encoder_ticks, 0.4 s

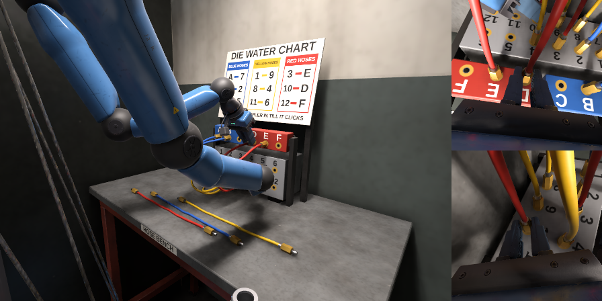R joints -9 19 51 77 -44 -25, 628 26 66, 51 77 -39, -9 49 86, 18. L joints -27 20 95 -22 -83 33, 627 26 224, 62 10 -78, -16 99 0, 18. Torso joints 820. Base. Camera 23 -603 384, 61 76 -22, 79 -62 1
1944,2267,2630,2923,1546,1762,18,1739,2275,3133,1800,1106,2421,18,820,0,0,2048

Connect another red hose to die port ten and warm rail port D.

1943,2309,2561,2950,1558,1726,0,1743,2279,3122,1801,1117,2421,0,819,0,0,2048
